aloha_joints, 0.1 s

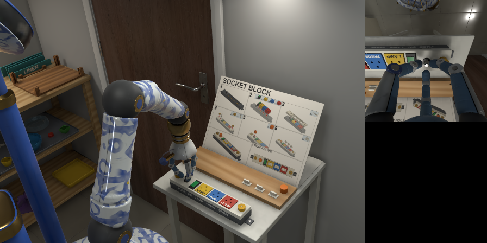R joints -20 17 12 115 -6 47 -38, 408 202 69, 3 0 -100, 27 96 0, 18, tips 0 -17 146, 15 8 146, -15 8 147. Torso joints 495. Base. Camera -102 -731 934, 41 75 -52, 84 -53 -10
[-0.351, 0.293, 0.213, 2.009, -0.108, 0.826, -0.670, 0.13, 0.000, -0.017, 0.146, 0.015, 0.008, 0.146, -0.015, 0.008, 0.147, 0.495, 0.000, 0.000, 0.000]

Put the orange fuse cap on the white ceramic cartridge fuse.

[-0.302, 0.289, 0.209, 1.958, -0.093, 0.887, -0.757, 0.18, 0.000, -0.023, 0.147, 0.020, 0.012, 0.147, -0.020, 0.012, 0.147, 0.495, 0.000, 0.000, 0.000]
